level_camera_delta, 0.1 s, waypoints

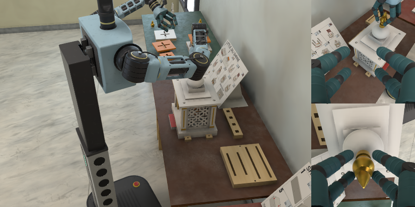R 190 861 1391, 0 100 0, -100 0 -4, 25, tips 19 -21 132, 19 21 131, -19 21 131, -19 -21 131. L 65 731 1645, 58 58 -57, -70 0 -71, 37, tips 19 27 131, 19 -27 131, -19 -27 131, -19 27 131. Base. Camera 1198, -2 62 79, 100 3 0

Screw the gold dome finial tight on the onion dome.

R500500501500403501493t500506500i500494500m500495500r500504501 L501500500500500501501i500500500m500499500r500501500 B501500500
